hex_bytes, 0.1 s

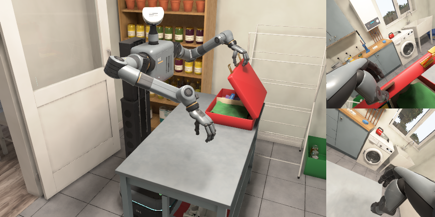R 187 711 1155, 0 100 0, 76 0 -65, 57, tips 17 10 124, 27 83 125, 6 83 125, -16 83 121. L 519 578 1856, 4 97 -22, -85 15 51, 38, tips 17 -18 124, 26 -72 125, 6 -72 125, -15 -72 121. Base. Camera 1748, -1 44 90, 100 2 0

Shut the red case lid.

80080080080080080069280080080080080080080080080080080080080387A83B8028468489C1800800800800800800800800800800800800800800800
